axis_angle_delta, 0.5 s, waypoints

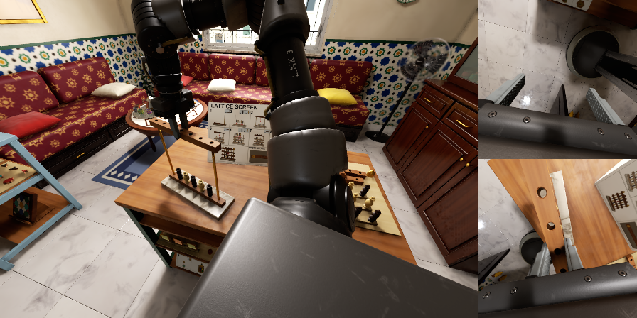R 481 -409 1084, 0 0 -100, -8 -100 0, 25. L 376 88 1009, 0 0 -100, -97 -22 0, 110. Base. Head -62 40. Camera 90 -74 1373, 36 -68 -64, -88 -47 0

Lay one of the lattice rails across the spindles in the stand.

right position: 0.1 -0.1 -13.5; gripper: 0.1
left position: 0.0 0.0 0.0
base: 0.0 0.0 0.0
head: 0.1 0.0
